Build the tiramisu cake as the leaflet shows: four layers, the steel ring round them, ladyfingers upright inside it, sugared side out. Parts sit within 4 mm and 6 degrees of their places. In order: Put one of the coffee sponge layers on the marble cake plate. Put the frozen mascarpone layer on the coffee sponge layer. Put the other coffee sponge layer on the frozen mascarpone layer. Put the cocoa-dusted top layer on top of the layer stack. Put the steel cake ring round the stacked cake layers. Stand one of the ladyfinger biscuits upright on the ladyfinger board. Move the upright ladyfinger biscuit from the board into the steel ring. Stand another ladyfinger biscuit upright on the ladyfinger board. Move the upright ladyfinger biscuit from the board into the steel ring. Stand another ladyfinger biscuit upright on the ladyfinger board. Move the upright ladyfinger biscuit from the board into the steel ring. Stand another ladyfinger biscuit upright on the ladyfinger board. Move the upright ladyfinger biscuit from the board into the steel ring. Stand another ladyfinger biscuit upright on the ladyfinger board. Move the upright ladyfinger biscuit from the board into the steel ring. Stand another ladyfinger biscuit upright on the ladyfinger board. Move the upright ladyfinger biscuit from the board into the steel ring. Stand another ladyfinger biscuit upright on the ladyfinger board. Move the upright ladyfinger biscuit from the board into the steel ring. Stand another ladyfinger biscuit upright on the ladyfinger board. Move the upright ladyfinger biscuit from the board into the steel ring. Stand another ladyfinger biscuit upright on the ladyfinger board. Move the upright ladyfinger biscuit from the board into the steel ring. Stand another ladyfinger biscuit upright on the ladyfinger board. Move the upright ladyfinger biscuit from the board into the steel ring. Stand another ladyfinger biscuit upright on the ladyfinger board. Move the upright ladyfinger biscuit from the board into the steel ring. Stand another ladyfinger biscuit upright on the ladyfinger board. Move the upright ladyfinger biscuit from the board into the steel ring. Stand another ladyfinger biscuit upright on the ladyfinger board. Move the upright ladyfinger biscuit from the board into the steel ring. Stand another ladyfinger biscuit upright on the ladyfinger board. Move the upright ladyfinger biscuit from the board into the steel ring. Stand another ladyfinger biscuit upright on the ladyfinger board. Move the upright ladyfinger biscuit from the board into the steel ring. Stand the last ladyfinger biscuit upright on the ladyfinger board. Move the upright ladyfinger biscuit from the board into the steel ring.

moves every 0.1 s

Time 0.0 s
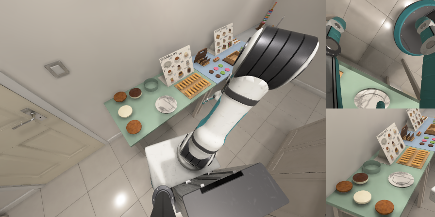C557 R595666363500600500405500469158t500410647i585472647m553573647r447573647l415472647e551534302

R500499499
R492501498500498500500t500504500i496501500m498497500r502497500l504501500
R480504497500496500500t500505500i493502500m496494500r504494500l507502500
R464508495500492500500i496502500m497496500r503496500l504502500
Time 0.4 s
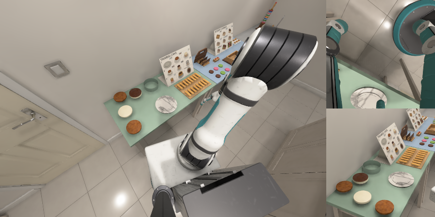C557 R589667362500600500406500465154t500414647i580474647m550568647r450568647l420474647e550534302

R449511493500488500500t500503500i496501500m498497500r502497500l504501500
R440513491500485500500t500503500i497501500m498497500r502497500l503501500
R438513491501484500500t500503500
R439513491501483501500t500503500
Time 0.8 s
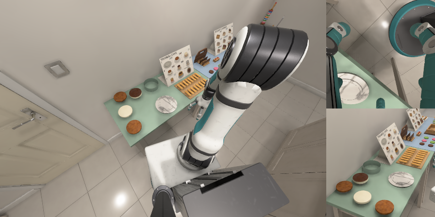C557 R564673359501600500416501445146t500418647i577475647m547565647r453565647l423475647e542531299

R440514491500481501500t500507502i489504502m493491502r507491502l511504502
R440514492500480501500t500499500i500500499m500500499r500500499l500500499
R440513492500479501500t500503501i495502501m497496501r503496501l505502501
R440513491500479501500t500498499i505498499m503504499r497504499l495498499
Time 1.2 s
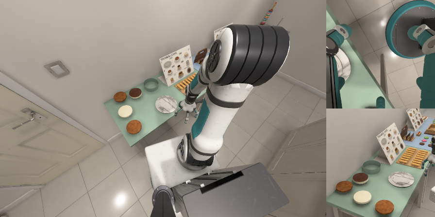C557 R538679355501600500437501422138t500421648i572477648m544561648r456561648l428477648e535531299

R441513491500478501500
R441513492500478501500i504499499
R441514492500478502500
R441514492500478502500
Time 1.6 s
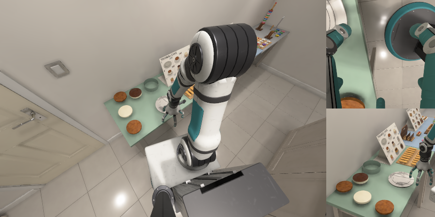C557 R512685352501600500466501406143t500420647i576475647m547564647r453564647l424475647e526533304

R441513492500478501500
R440513491500479501500
R439513491500480502500
R439514492499481502500
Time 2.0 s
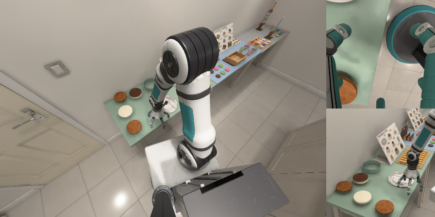C557 R486691348501600501496501400144t500420647i576475647m547564647r453564647l424475647e513537309

R439514492499482501500
R439514492500483501500
R439513492500484502500
R439513492500486502500
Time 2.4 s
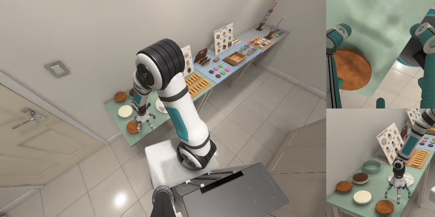C557 R459697345501600500521500402144t500420647i576475647m547564647r453564647l424475647e497544312

R439513492500487501500
R447512493500489501500
R460509494500492501500
R477504497
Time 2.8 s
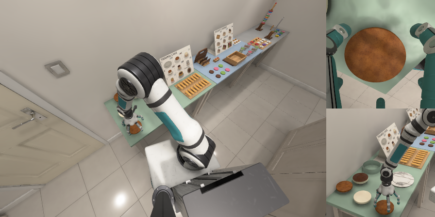C557 R439702342501600501535500406144t500420647i576475647m547564647r453564647l424475647e484552311

R491501499500499501500
hold
hold
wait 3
R502498499
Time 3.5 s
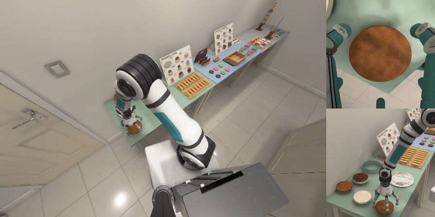C557 R438703342501600500535500406144t500420647i576475647m547564647r453564647l424475647e482553312

hold
R502498499
hold
hold
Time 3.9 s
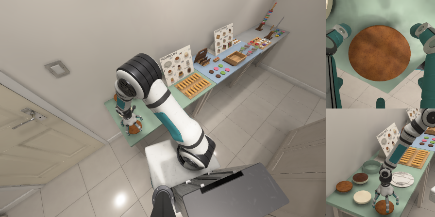C557 R438702342501600500535500406144t500420647i576475647m547564647r453564647l424475647e483553311

R501505501
R501512502499499501500
R501517503
R501519502
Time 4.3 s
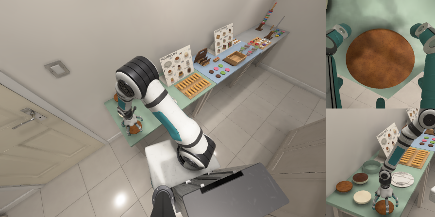C557 R438708343500600499536499407144t500420647i576475647m547564647r453564647l424475647e480556314

R501516501
R501511500
hold
R501501499
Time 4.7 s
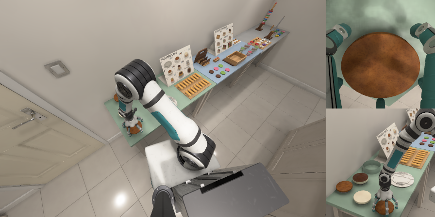C557 R438712343500600500536500407144t500420647i576475647m547564647r453564647l424475647e478560316

Rt500503500i499500500l501500500
Rt500506500i496501500m498497500r502497500l504501500
Ri496501500
Ri496501500m498497500r502497500l503502500
Ri496501500m498497500r502497500l503502500
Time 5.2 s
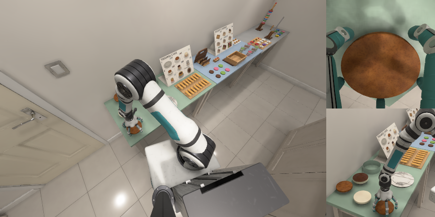C557 R438713343500600500536500407134t500426647i571477647m544561647r456561647l428477647e478560316

Rt500501500i496501500m498497500r502497500l504502500
Rt500502500i496502500m498497500r502497500
Rt500502500i496502500m498497500r502497500l504501500
Rt500503500i495502500m498497500r502497500l504501500
Ri495501500m498497500r502497500l504501500
Rt500503500i500499500m497497500r503497500l499500500
Rt500503500m500501500r500501500l499500500
Rt500499500i498501500m500499500r500499500l501500500
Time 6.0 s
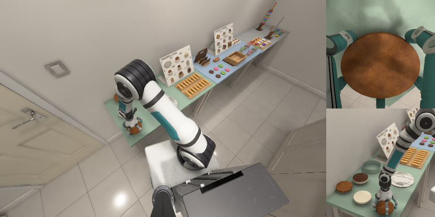C557 R438713343500600500536500407124t500430647i566478646m541556647r459557647l433478647e478560316

Rt500503500i492503500m496494500r504494500l507502500
Rt500508500i486505500m492489500r508488500l513504500
Rt500511500i483506500m490487500r510486500l516505500
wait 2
Rm492489500
Ri485505500
Rr510487500
R502497500
R505492503500502500500
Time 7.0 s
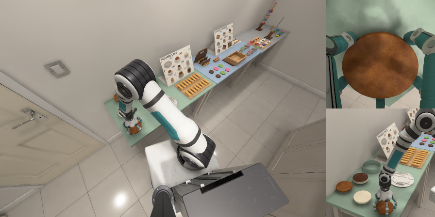C557 R438712343500600500536500407120t500432647i564479646m539553647r459555646l436479647e478560316

R509488507500506500500
R521488518500513500500
R533491529500520500500
R540494535500524500500
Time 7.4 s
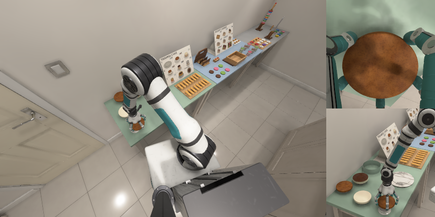C557 R446708351500600500518500402119t500432647i564479647m539553647r459555646l437479647e484556319

R542496537500526500500
R543497537501527499500
R543497537501527499500
R543497537500527500500
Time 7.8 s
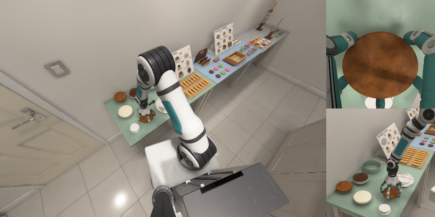C557 R464707367500600500478500402119t500432647i564479647m539553647r459555646l437479647e495555328

R543498538500526500500
R543499538501526499500
R543499538501526499500
R543500538501525499500i485504500m494490500l512505500
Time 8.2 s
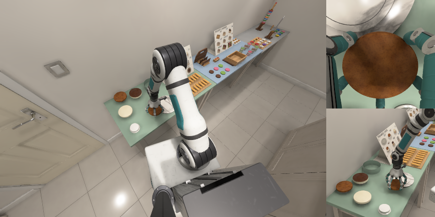C557 R483707384500600500442500419119t500432647i564479647m539553647r459555646l437479647e506557336

R543501538500525500500
R543503537500525500500
R541504536501523499500
R532507527501517499500
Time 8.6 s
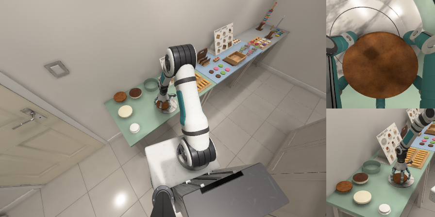C557 R501709400500600500416500446119t500432647i564479646m539553647r460556646l437480647e516562344

R521509518501511500500
R510506508501506500500
R503502502
hold
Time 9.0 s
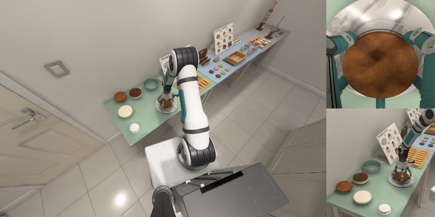C557 R506712405500600500411500455119t500432647i564478646m539553647r460556646l437480647e519566347

hold
hold
hold
R501500499
R501503499499500500500
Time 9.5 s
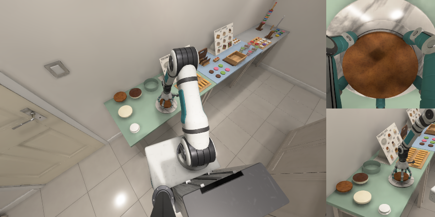C557 R506712405500600500411500455119t500432647i564478646m539553647r460556646l437480647e518566347

R501504499
R501504499
R501503499
R501503499t500507500i489504500m494493500r507490500l509503500
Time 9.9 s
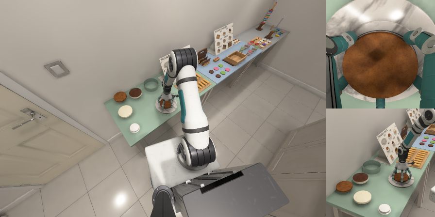C557 R507714405500600500411500455119t500432647i564478646m539553647r460556646l437480647e518567348

Rt500502500i496501500m498498500r502497500l503501500
Rt500499500i501500500m501500500r500501500l499500500
Rm501500500
Rt500499500m501500500r500501500
Rt500499500i501500500m500501500r499501500l499500500
Rt500497500i502499500m501502500r498502500l498499500
Rt500494500i506498500m504507500r496505500l493498500
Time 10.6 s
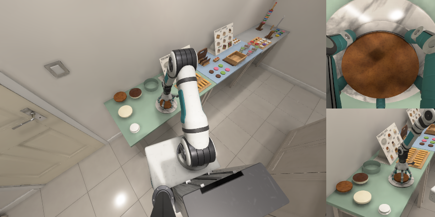C557 R507714405500600500411500455125t500429647i567478646m541555647r458558646l434478647e518568348

Ri506498500m505507500l493498500
Ri504499500m503505500r498502500l495499500
Rl499499500
hold
hold
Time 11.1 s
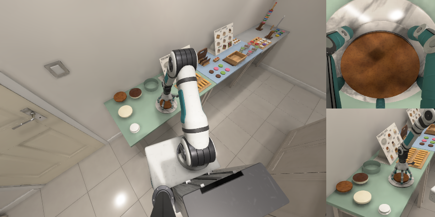C557 R507714405500600500411500455137t500424647i572476647m545562647r455562646l428476647e518568348

hold
R501488499t500499500i502500500m500501500r500501500l499500500
R498479498500499500500t500496500i504499500m502503500r498503500l496499500
R486480495500496500500
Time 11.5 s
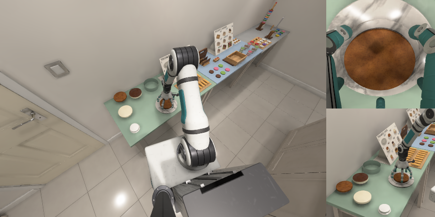C557 R505709405500600500411500454141t500421647i575476647m546563647r454563646l426476647e518565346

R471487492500493500500t500498500
R455491488500490500500
R444493485500487500500
R439495483500486500500
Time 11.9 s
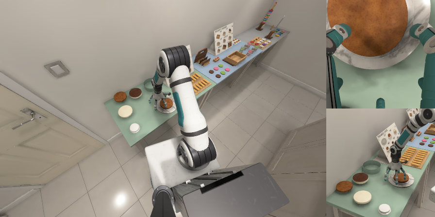C557 R485706399501600500420500440144t500420647i576475647m547564647r453564646l424475647e509562342

R439495483500486500500
R440495483500486501500
R440496483500487501500
R440496483500487501500
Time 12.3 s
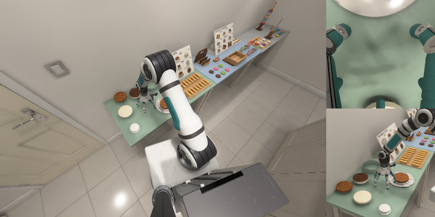C557 R458704392501600500434501425144t500420647i576475647m547564647r453564646l424475647e496564337

R440496484500487501500
R440496484500488501500
R440496484500488501500
R440496483500489501500
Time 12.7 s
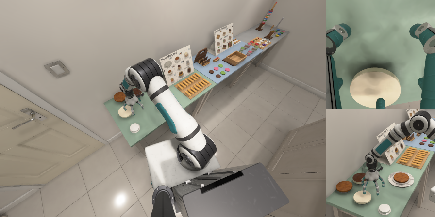C557 R431703386501600500449501414144t500420647i576475647m547564647r453564646l424475647e483569332

R443496484500490501500
R455497487500492501500
R469498491500494501500
R484498495
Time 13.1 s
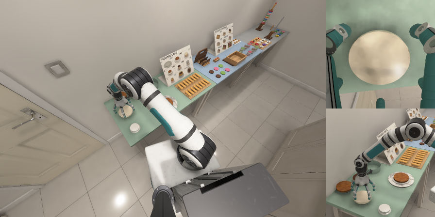C557 R413702381500600500459500409144t500420647i576475647m547564647r453564646l424475647e475576328

hold
hold
R502499500500500500500
hold
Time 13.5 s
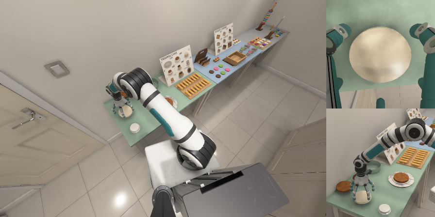C557 R413702381500600500459500409144t500420647i576475647m547564647r453564646l424475647e474576328

hold
R501505500
R502511500
R502517500
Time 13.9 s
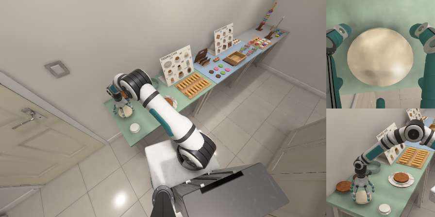C557 R413706381500600500459500409144t500420647i576475647m547564647r453564646l424475647e473578329

R501519500
R502517500
R501511500
R501505499
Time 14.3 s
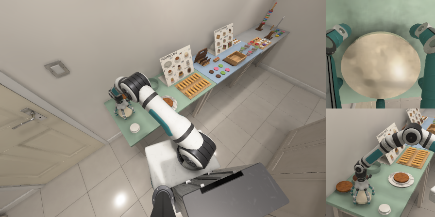C557 R413713381500600500459500409144t500420647i576475647m547564647r453564646l424475647e472583330

hold
hold
Rt500504500i498501500m499499500r501498500l501501500
Rt500507500i495502500m498497500r503496500l504502500
Rm498497500r503496500
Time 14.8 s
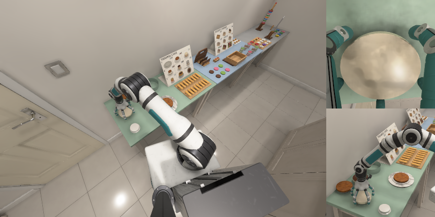C557 R413713381500600500459500409137t500425647i573476647m545563647r455562646l426476647e472583330

Rt500503500i495502500m498497500r503496500l504501500
Ri495502500m497496500r503496500l504501500
Rt500501500i495501500r503496500l504501500
Rt500502500i495501500m497496500r504495500l504501500
Rt500503500i495501500m497496500r504495500l505501500
Rt500503500i499500500m497496500r501500500l505501500
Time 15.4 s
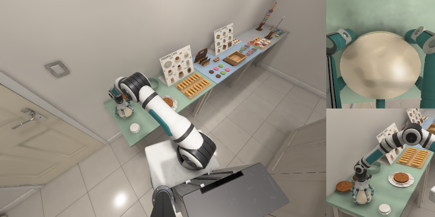C557 R413713381500600500459500409125t500429647i566478646m541557647r459556646l433478647e472583330

Rt500503500m497496500l501500500
Rt500501500i496502500m498497500r503496500l503501500
Rt500505501i489504501m495493501r507490501l509503501
Rt500509500i483506500m491488500r511485500l515505500
Rt500510500i483506500m491487500r511485500l516506500
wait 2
R506493501499502500500t500509501m491488500
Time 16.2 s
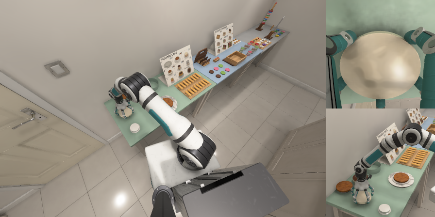C557 R413713381500600500459500409122t500430646i565479646m540555647r460555646l434479647e472583330

R514488503499504500500
R530487507500510501500
R545491510501516500500
R555493514500520500500
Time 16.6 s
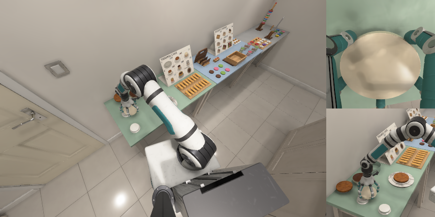C557 R428708385500600500443500418122t500430647i565479646m540555647r460555646l434479647e478576332

R558494514500521500500
R558495514500522500500
R558496514500522499500
R558497515500522499500
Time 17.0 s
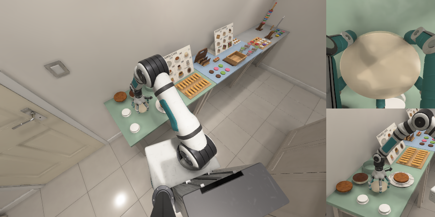C557 R452707391500600500419500441122t500430647i565479646m540555647r460555646l434479647e490568336

R558497514500523500500
R558496514500524500500
R558496514500523499500
R557497514500523499500
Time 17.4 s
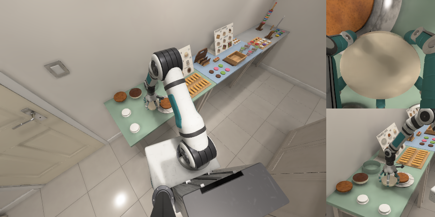C557 R477706398500600500404500473122t500430647i565479646m540555647r460555646l434479647e502564340

R557497514500524500500
R557497514500523500500
R554498513500522499500
R543498510500518499500
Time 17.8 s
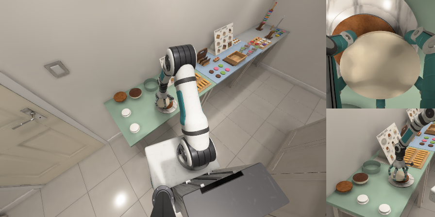C557 R500706403500600500400500507122t500430647i565479646m540555647r460555646l434478647e515562343

R530498507501513499500
R516498503501507499500
hold
R501499499500500500500
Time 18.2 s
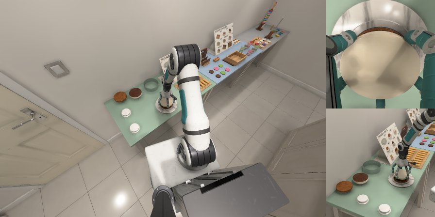C557 R506706405500600500401500516122t500430647i565479646m540555647r460555646l434479647e519562344

R500499499
hold
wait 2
R501503500
R501508501
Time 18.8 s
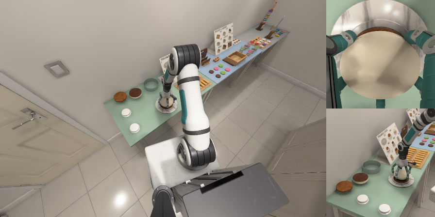C557 R506706405500600500401500516122t500430647i565479646m540555647r460555646l434479647e519562344

R501509500i483505500r509485500
R501508500
R500505500
R500504499t500507500i487504500m493491500r507489500l512504500
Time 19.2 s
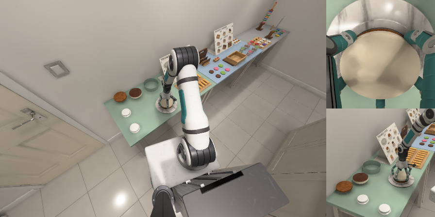C557 R506710405500600500401500516122t500430647i565478646m540555647r460555646l434478647e518565346

Rt500502500i496501500m498497500r503496500l504501500
R501499499t500499500i501500500m501500500r500501500l499500500
Rm501501500
Rt500499500i501500500r500501500l499500500
Rm500501500r499500500
Rt500497500i503499500m501502500r498502500l497499500
Rt500495500i505498500m504505500r495506500l495498500
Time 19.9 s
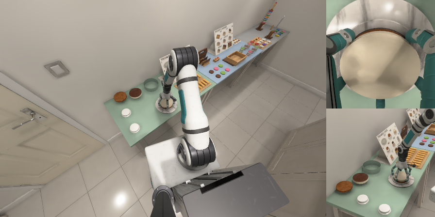C557 R506711405500600500401500516128t500427647i569477646m542557647r458558646l431477646e518565347

Rt500496500r497505500l496499500
Ri503499500m502503500
hold
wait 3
R501490499
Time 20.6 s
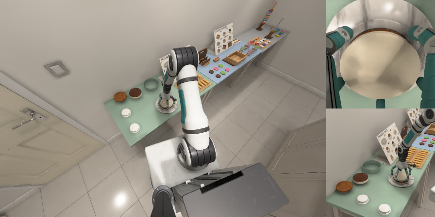C557 R506711405500600500401500516136t500424647i572476646m544561647r455562646l428477646e518565347

R500481499
R495479495
R488482489
R475486479
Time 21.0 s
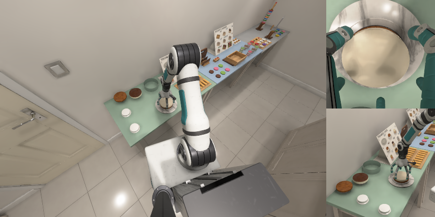C557 R503703403500600500401500516136t500424647i572476646m544561647r455562646l428477646e518560342

R464489470
R459491466
R460492467
R469494473
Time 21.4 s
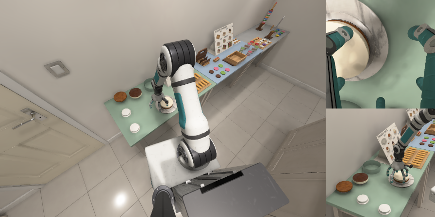C557 R487699390501600501401500516136t500424647i572476646m544561647r455562646l428477646e509554334

R480496482
R491498491
hold
hold
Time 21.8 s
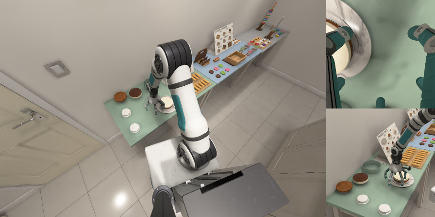C557 R481698385500600500401500516136t500424647i572476646m544561647r455562646l428477646e507553331

hold
R501499499
B505498500
B513495500
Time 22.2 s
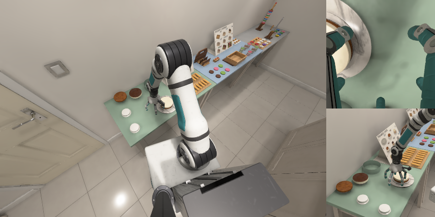C557 R481698385500600500401500516136t500424647i572476646m544561647r455562646l428477646e507553332

B522491500
B531488500
B538485500
B543483500
